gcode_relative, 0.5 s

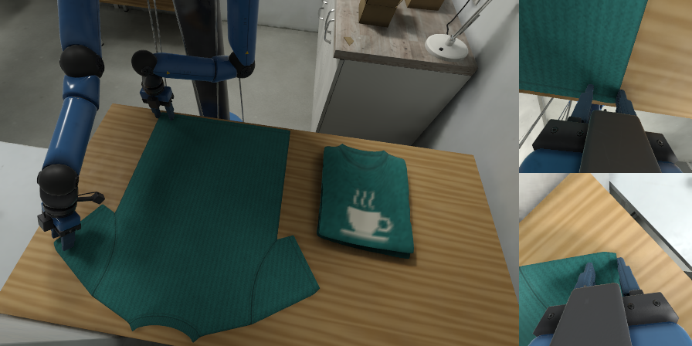R 758 -145 22, 43 -25 -87, -49 -87 0, 43. L 253 -43 16, 0 0 -100, 4 -100 0, 43. Base. Camera 874 414 787, -50 -7 -86, -19 98 3

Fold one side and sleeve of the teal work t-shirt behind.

T1 G91 G1 X0.3 Y-0.3 Z-6.1 A0.0 B0.0 C0.0 S41.8
T2 G91 G1 X0.4 Y-0.2 Z-5.5 A0.2 B0.4 C0.0 S42.1
